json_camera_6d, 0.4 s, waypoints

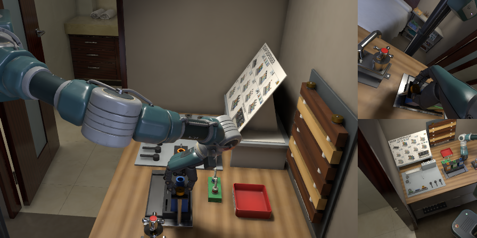R 5 200 917, -3 88 47, -97 -14 20, 18, tips 14 30 124, 24 64 125, 6 63 124, -10 40 62, -21 40 55. Base. Camera 750, 2 -88 -47
{"arm": {"position": [0.005, 0.200, 0.917], "rotation": [-0.240, 0.454, -0.858, -0.970, -0.136, 0.200], "gripper": 0.018, "thumb": [0.014, 0.030, 0.124], "index": [0.024, 0.064, 0.125], "middle": [0.006, 0.063, 0.124], "ring": [-0.010, 0.040, 0.062], "little": [-0.021, 0.040, 0.055]}, "base": [0.000, 0.000, 0.000]}

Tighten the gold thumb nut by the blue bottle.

{"arm": {"position": [0.003, 0.200, 0.915], "rotation": [-0.751, 0.297, -0.589, -0.659, -0.372, 0.653], "gripper": 0.022, "thumb": [0.014, 0.028, 0.124], "index": [0.024, 0.067, 0.125], "middle": [0.006, 0.065, 0.125], "ring": [-0.010, 0.040, 0.063], "little": [-0.021, 0.040, 0.057]}, "base": [0.000, 0.000, -0.001]}
